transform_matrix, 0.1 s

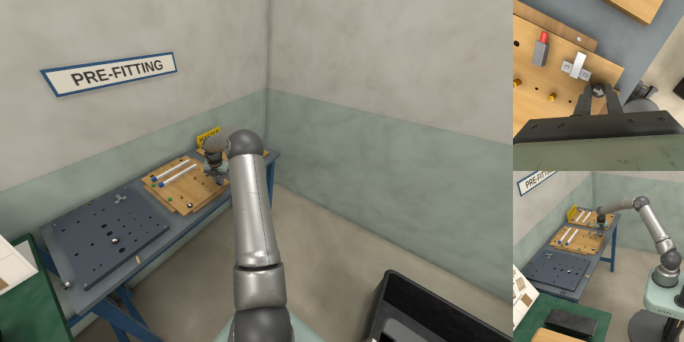R 584 -355 17, 4 -5 -100, -86 -51 0, 22. Base. Camera -14 84 674, 49 -60 -63, -78 -63 0
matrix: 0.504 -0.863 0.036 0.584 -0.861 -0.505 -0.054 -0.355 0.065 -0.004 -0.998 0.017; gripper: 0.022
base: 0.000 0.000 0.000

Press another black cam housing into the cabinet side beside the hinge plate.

matrix: 0.504 -0.863 0.033 0.583 -0.861 -0.505 -0.051 -0.354 0.060 -0.003 -0.998 0.011; gripper: 0.000
